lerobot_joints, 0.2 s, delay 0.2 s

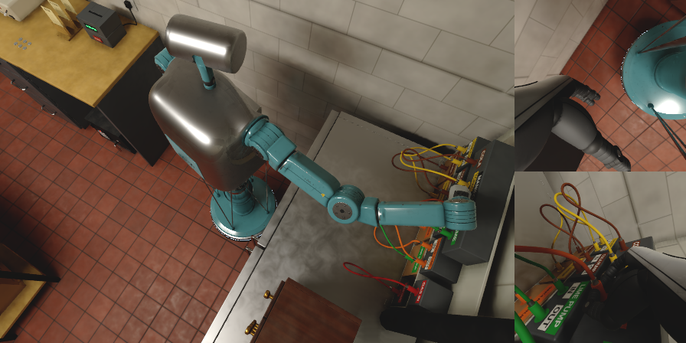R joints 4 79 50 52 73 -89 -75, 288 -782 1333, 13 -37 -92, 95 33 0, 2, tips 24 35 106, 19 59 108, 7 45 63. L joints 5 6 -33 26 17 -39 25, 93 232 657, -75 -4 -66, -65 -15 75, 96, tips 15 12 123, 21 -106 124, 4 -106 125. Torso joints 525. Base. Camera -298 -561 2282, 25 30 -92, 70 -71 -5
{"right_j1.pos": 4.5, "right_j2.pos": 79.3, "right_j3.pos": 50.1, "right_j4.pos": 51.8, "right_j5.pos": 73.0, "right_j6.pos": -88.9, "right_j7.pos": -75.3, "right_grip.pos": 2, "right_thumb_x.pos": 23.9, "right_thumb_y.pos": 35.1, "right_thumb_z.pos": 105.8, "right_index_x.pos": 18.8, "right_index_y.pos": 58.9, "right_index_z.pos": 108.3, "right_middle_x.pos": 6.6, "right_middle_y.pos": 44.6, "right_middle_z.pos": 63.0, "left_j1.pos": 5.1, "left_j2.pos": 6.4, "left_j3.pos": -33.1, "left_j4.pos": 25.7, "left_j5.pos": 17.5, "left_j6.pos": -39.3, "left_j7.pos": 25.5, "left_grip.pos": 100, "left_thumb_x.pos": 15.2, "left_thumb_y.pos": 12.0, "left_thumb_z.pos": 123.1, "left_index_x.pos": 21.2, "left_index_y.pos": -105.7, "left_index_z.pos": 124.2, "left_middle_x.pos": 4.1, "left_middle_y.pos": -106.2, "left_middle_z.pos": 125.3, "t1.pos": 524.7, "forward.pos": 0.0, "left.pos": 0.0, "turn_left.pos": 0.0}

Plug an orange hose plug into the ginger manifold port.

{"right_j1.pos": 5.2, "right_j2.pos": 82.3, "right_j3.pos": 44.6, "right_j4.pos": 46.3, "right_j5.pos": 77.6, "right_j6.pos": -85.7, "right_j7.pos": -77.7, "right_grip.pos": 0, "right_thumb_x.pos": 21.4, "right_thumb_y.pos": 55.6, "right_thumb_z.pos": 92.6, "right_index_x.pos": 22.6, "right_index_y.pos": 37.8, "right_index_z.pos": 93.8, "right_middle_x.pos": 6.6, "right_middle_y.pos": 44.6, "right_middle_z.pos": 63.1, "left_j1.pos": 4.8, "left_j2.pos": 6.4, "left_j3.pos": -33.4, "left_j4.pos": 26.5, "left_j5.pos": 16.8, "left_j6.pos": -40.0, "left_j7.pos": 26.4, "left_grip.pos": 100, "left_thumb_x.pos": 15.2, "left_thumb_y.pos": 12.0, "left_thumb_z.pos": 123.1, "left_index_x.pos": 21.2, "left_index_y.pos": -105.6, "left_index_z.pos": 124.2, "left_middle_x.pos": 4.1, "left_middle_y.pos": -106.2, "left_middle_z.pos": 125.3, "t1.pos": 524.8, "forward.pos": 0.0, "left.pos": -0.2, "turn_left.pos": 0.0}
